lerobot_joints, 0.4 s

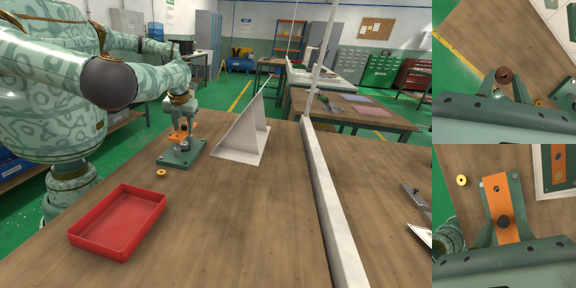R joints 86 23 -92 102 -125 82 -17, 452 -6 106, 8 27 -96, 95 -30 -1, 44. L joints 74 73 -74 126 93 -98 -81, 438 337 143, 33 8 -94, 25 -97 0, 35. Torso joints 355. Base. Camera 523 -742 425, 6 89 -46, 100 -4 6
{"right_j1.pos": 86.3, "right_j2.pos": 23.5, "right_j3.pos": -92.2, "right_j4.pos": 101.9, "right_j5.pos": -125.3, "right_j6.pos": 82.4, "right_j7.pos": -16.9, "right_grip.pos": 40, "left_j1.pos": 73.7, "left_j2.pos": 72.7, "left_j3.pos": -73.9, "left_j4.pos": 126.5, "left_j5.pos": 93.3, "left_j6.pos": -98.4, "left_j7.pos": -81.3, "left_grip.pos": 32, "t1.pos": 354.5, "forward.pos": 0.0, "left.pos": 0.0, "turn_left.pos": 0.0}

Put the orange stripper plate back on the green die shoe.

{"right_j1.pos": 86.0, "right_j2.pos": 23.5, "right_j3.pos": -92.2, "right_j4.pos": 102.1, "right_j5.pos": -125.6, "right_j6.pos": 82.1, "right_j7.pos": -16.6, "right_grip.pos": 31, "left_j1.pos": 73.7, "left_j2.pos": 72.8, "left_j3.pos": -73.8, "left_j4.pos": 126.6, "left_j5.pos": 93.3, "left_j6.pos": -98.5, "left_j7.pos": -81.2, "left_grip.pos": 23, "t1.pos": 354.8, "forward.pos": 0.1, "left.pos": 0.0, "turn_left.pos": 0.0}
